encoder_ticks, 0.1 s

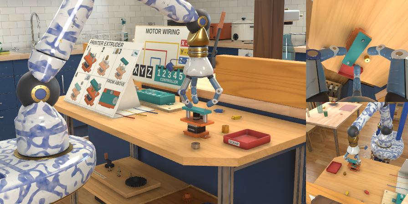R joints 26 24 -5 96 2 61 -22, 462 -235 94, -1 0 -100, 98 -18 -1, 53, tips 0 -34 136, 30 17 136, -30 17 136. Torso joints 478. Base. Camera -508 -945 375, 72 66 -22, 67 -74 -3
2347,2316,1992,3140,2071,2740,1802,53,0,-34,136,30,17,136,-30,17,136,478,0,0,2048

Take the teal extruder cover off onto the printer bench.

2348,2326,1992,3149,2072,2720,1799,49,0,-34,135,29,16,133,-29,16,133,478,0,0,2048
